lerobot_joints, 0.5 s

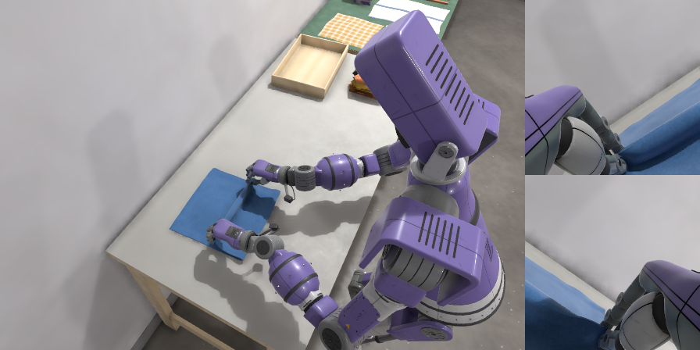R joints 33 24 -41 96 -34 -44 67, 562 -117 49, 56 0 -83, 83 0 56, 0, tips 15 36 124, 21 51 126, 3 51 126, -12 47 121. L joints 26 17 -28 96 -30 -36 52, 562 127 48, 56 0 -83, -83 1 -56, 0, tips 15 -36 125, 22 -52 126, 4 -51 127, -12 -47 122. Torso joints 483. Base. Camera 167 597 1091, 27 -56 -78, -90 -43 0
{"right_j1.pos": 32.8, "right_j2.pos": 24.4, "right_j3.pos": -40.7, "right_j4.pos": 96.4, "right_j5.pos": -33.7, "right_j6.pos": -43.8, "right_j7.pos": 67.4, "right_grip.pos": 0, "right_thumb_x.pos": 14.8, "right_thumb_y.pos": 36.2, "right_thumb_z.pos": 124.5, "right_index_x.pos": 21.1, "right_index_y.pos": 51.1, "right_index_z.pos": 125.9, "right_middle_x.pos": 2.7, "right_middle_y.pos": 51.2, "right_middle_z.pos": 126.1, "right_ring_x.pos": -12.5, "right_ring_y.pos": 47.3, "right_ring_z.pos": 121.4, "left_j1.pos": 26.3, "left_j2.pos": 17.4, "left_j3.pos": -27.6, "left_j4.pos": 96.5, "left_j5.pos": -29.6, "left_j6.pos": -36.1, "left_j7.pos": 51.9, "left_grip.pos": 1, "left_thumb_x.pos": 15.4, "left_thumb_y.pos": -36.3, "left_thumb_z.pos": 124.7, "left_index_x.pos": 21.5, "left_index_y.pos": -52.1, "left_index_z.pos": 126.1, "left_middle_x.pos": 4.2, "left_middle_y.pos": -51.4, "left_middle_z.pos": 127.3, "left_ring_x.pos": -12.4, "left_ring_y.pos": -47.2, "left_ring_z.pos": 121.7, "t1.pos": 482.7, "forward.pos": 0.0, "left.pos": 0.0, "turn_left.pos": 0.0}

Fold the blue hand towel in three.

{"right_j1.pos": 33.8, "right_j2.pos": 23.2, "right_j3.pos": -40.7, "right_j4.pos": 92.1, "right_j5.pos": -32.8, "right_j6.pos": -41.9, "right_j7.pos": 67.6, "right_grip.pos": 0, "right_thumb_x.pos": 22.1, "right_thumb_y.pos": 80.4, "right_thumb_z.pos": 98.2, "right_index_x.pos": 18.2, "right_index_y.pos": 22.4, "right_index_z.pos": 109.7, "right_middle_x.pos": 5.6, "right_middle_y.pos": 36.1, "right_middle_z.pos": 117.0, "right_ring_x.pos": -12.5, "right_ring_y.pos": 47.9, "right_ring_z.pos": 121.4, "left_j1.pos": 27.9, "left_j2.pos": 16.6, "left_j3.pos": -28.0, "left_j4.pos": 92.1, "left_j5.pos": -28.6, "left_j6.pos": -35.1, "left_j7.pos": 51.9, "left_grip.pos": 0, "left_thumb_x.pos": 22.1, "left_thumb_y.pos": -81.8, "left_thumb_z.pos": 97.8, "left_index_x.pos": 18.0, "left_index_y.pos": -23.6, "left_index_z.pos": 110.6, "left_middle_x.pos": 5.3, "left_middle_y.pos": -33.7, "left_middle_z.pos": 117.0, "left_ring_x.pos": -12.4, "left_ring_y.pos": -47.9, "left_ring_z.pos": 121.7, "t1.pos": 482.7, "forward.pos": 0.0, "left.pos": -0.1, "turn_left.pos": 0.0}
